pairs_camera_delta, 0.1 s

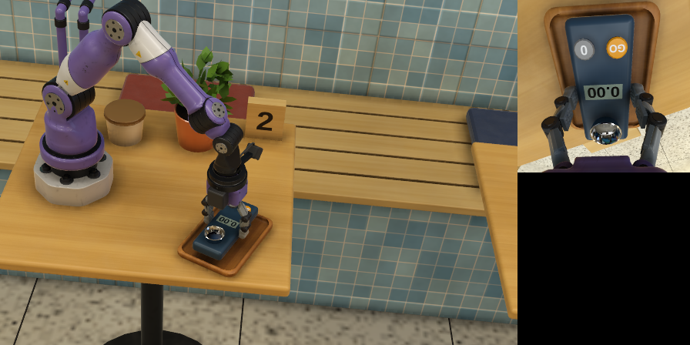R -59 95 1570, -4 72 69, 89 35 -31, 59. Camera 1108, 8 -77 -63

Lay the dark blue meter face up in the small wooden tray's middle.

position x=+1 y=+5 z=+5 rotation rx=-0.3 ry=-0.4 rz=+0.5 grip=-15
